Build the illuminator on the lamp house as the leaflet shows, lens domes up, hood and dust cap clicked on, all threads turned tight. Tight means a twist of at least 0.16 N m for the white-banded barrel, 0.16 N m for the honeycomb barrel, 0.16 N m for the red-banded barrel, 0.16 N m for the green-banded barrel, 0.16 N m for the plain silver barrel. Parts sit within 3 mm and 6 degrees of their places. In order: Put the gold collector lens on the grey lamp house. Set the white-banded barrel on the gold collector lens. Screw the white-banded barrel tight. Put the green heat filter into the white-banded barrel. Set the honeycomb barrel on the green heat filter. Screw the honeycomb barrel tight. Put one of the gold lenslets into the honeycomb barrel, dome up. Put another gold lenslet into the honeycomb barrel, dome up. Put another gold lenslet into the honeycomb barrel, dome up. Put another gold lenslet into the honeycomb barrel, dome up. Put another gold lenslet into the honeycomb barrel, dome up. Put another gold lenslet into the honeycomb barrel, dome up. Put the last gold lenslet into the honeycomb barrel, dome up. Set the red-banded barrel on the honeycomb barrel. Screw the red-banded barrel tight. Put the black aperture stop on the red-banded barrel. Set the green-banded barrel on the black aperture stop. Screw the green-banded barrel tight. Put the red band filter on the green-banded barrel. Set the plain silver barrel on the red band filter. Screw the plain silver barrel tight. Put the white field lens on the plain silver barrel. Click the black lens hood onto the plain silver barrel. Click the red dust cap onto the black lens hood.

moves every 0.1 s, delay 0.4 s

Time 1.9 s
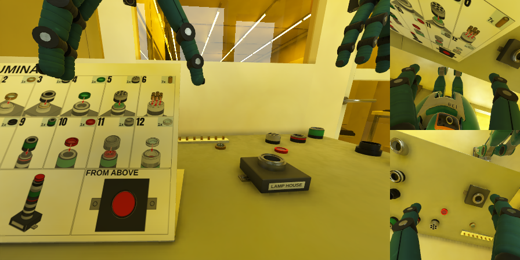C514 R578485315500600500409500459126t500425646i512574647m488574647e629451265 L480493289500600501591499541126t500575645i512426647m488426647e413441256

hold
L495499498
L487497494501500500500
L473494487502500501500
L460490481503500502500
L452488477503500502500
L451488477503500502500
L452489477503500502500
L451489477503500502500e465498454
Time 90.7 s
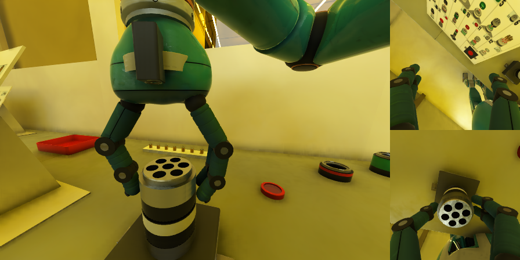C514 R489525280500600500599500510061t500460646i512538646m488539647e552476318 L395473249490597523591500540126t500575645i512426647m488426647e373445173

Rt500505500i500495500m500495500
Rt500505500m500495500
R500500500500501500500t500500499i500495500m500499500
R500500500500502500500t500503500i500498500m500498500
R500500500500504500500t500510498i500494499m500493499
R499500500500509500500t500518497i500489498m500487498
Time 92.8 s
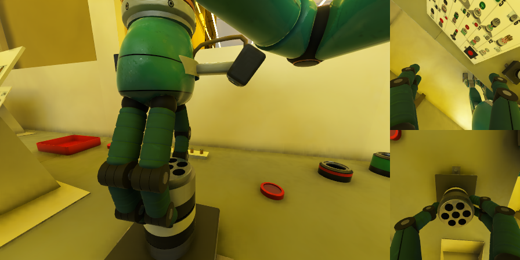C514 R490525280500600500462500408052t500465645i512534646m488535646e553473318 L395473249490597523591500540126t500575645i512426647m488426647e373445173

R498499503501553501500
R498499503501552500500e500493500
R498499503500552500500
R499499503500553501500
R499499503501552501500
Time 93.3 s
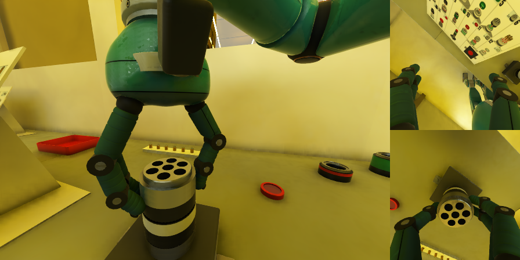C514 R489525279500600500404500472052t500465646i512533646m488534647e553472318 L395473249490597523591500540126t500575645i512426647m488426647e373445173

R499499503501552500500
R500499503501552500500
R500499503501552501500
R500499503501553501500
R500499502501552500500e501493500
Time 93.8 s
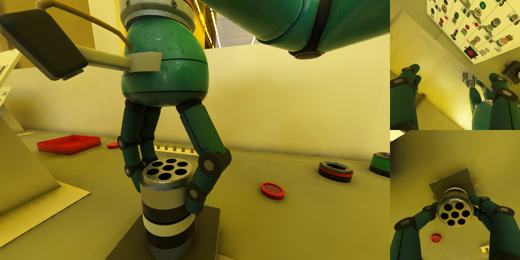C514 R489525279500600499424500565052t500465646i512533646m488534647e553470318 L395473249490597523591500540126t500575645i512426647m488426647e373445173

R500499502501548500500
R501499502501530500500
hold
hold
R501499501501500500500
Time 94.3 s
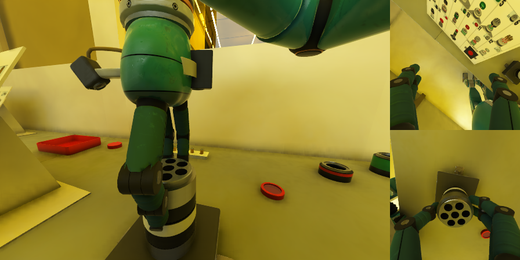C514 R489525280500600500523500597052t500465646i512533646m488534647e553468318 L395473249490597523591500540126t500575645i512426647m488426647e373445173

hold
hold
Rt500515497i500490498m500490498
Rt500505499i500497499m500496499
R500499501500497499500t500499500i500501500m500501500
